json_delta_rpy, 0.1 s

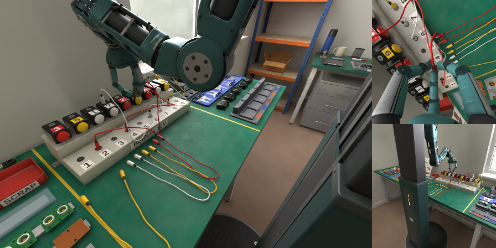R 446 -10 204, -3 -10 -99, -52 85 -7, 11, tips 0 -14 152, 12 7 152, -12 7 151. Base. Camera 8 304 442, 48 -66 -58, -80 -60 2

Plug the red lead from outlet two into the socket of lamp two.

{"arm": {"position": {"x": 21.0, "y": -7.4, "z": 1.2}, "rotation": {"roll": 0.1, "pitch": 0.5, "yaw": 2.4}, "grip": 0.00}}
